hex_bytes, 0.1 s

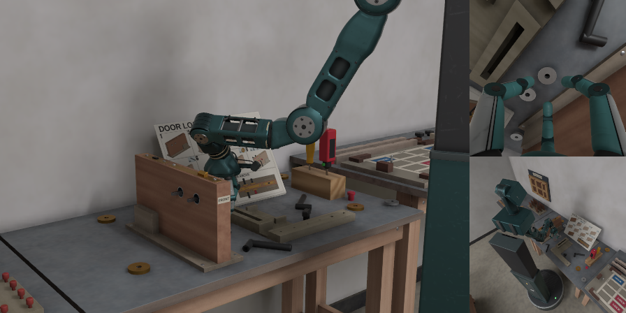R -34 512 1549, 0 100 0, -60 0 -80, 53, tips 0 -35 153, 30 17 152, -30 17 152. Base. Camera 592, 0 23 97, 100 0 0

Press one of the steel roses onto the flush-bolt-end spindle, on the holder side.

7FC7FB847800800800A39800800800800800800800800800800800800
